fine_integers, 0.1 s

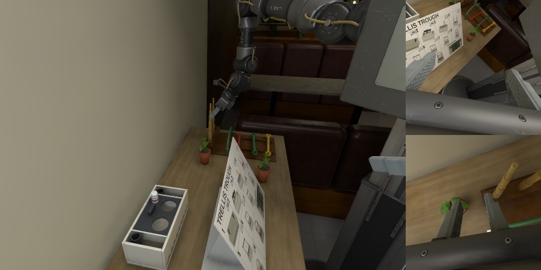R 165 -714 237, 35 -44 -83, -79 -62 -1, 34. L 358 52 517, -36 -76 -54, -93 26 25, 110. Camera 768 121 695, -48 -73 -49, -84 54 0
16451,-71360,23684,25028,-12205,7704,3396,35824,5235,51688,14334,-16469,4723,11000

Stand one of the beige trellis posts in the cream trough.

13443,-74725,23561,24480,-12839,7519,3396,35858,5215,51660,14358,-16453,4731,11000
